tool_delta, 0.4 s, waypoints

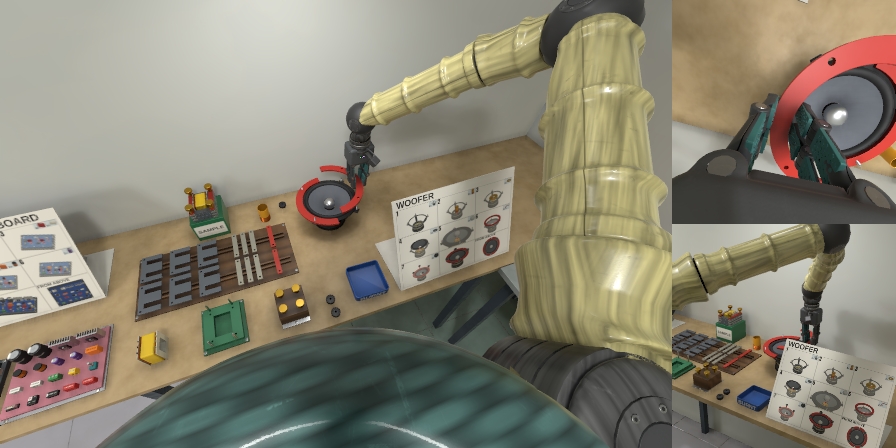R 71 679 726, 0 100 1, -94 1 -35, 26. Base. Head -19 52. Camera 846, 0 79 62, 100 0 0

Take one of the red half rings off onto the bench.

R496424500502500500491 B500500500 E501500
